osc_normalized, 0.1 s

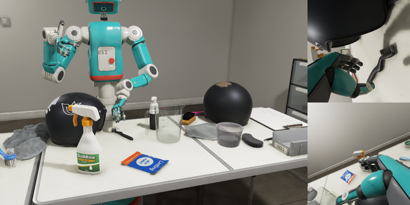R 358 -166 375, 42 85 -30, 85 -49 -19, 63, tips 10 -8 81, 14 69 82, 3 70 83, -8 70 80, -19 69 68. L 370 12 60, 42 22 -88, -54 84 -5, 32, tips 10 -10 82, 14 -52 83, 2 -52 83, -8 -52 81, -18 -53 72. Camera 1495 -176 468, -92 28 -28, 29 96 0

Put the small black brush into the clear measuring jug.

[0.000, 0.000, 0.000, 0.000, 0.000, 0.000, -1.00, 0.000, 0.000, 0.000, 0.000, 0.000, 0.000, 0.000, 0.000, 0.000, 0.000, 0.000, 0.000, 0.000, 0.000, 0.000, 0.001, -0.023, -0.065, 0.000, 0.000, 0.000, -0.02, 0.000, 0.000, 0.000, 0.000, 0.000, 0.000, 0.000, 0.000, 0.000, 0.000, 0.000, 0.000, 0.000, 0.000, 0.000]
